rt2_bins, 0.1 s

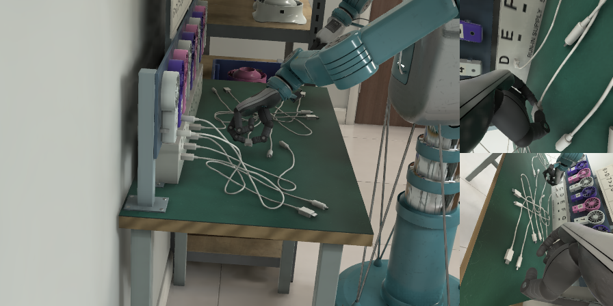R 328 -325 100, 34 -20 -92, 51 86 0, 15, tips 18 26 106, 17 68 108, 7 43 74. L 493 188 23, 0 55 -84, -100 0 0, 5, tips 18 -33 106, 18 -61 107, 6 -45 62. Base. Camera 453 1626 605, 5 -92 -39, -99 -8 6

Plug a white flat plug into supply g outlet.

0 128 128 128 128 128 128 215 128 128 128 128 128 128 128 128 128 123 124 129 128 128 124 255 128 128 128 128 128 128 128 128 128 128 128 128
